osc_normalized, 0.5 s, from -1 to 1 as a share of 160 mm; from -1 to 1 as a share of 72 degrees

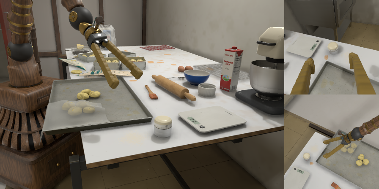R 951 -261 169, 75 -15 -64, -24 -97 -4, 110. Camera 1364 -984 418, -41 84 -35, 90 44 1

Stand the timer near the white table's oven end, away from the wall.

[0.448, -0.152, -0.326, -0.038, -0.051, 0.054, -0.49]
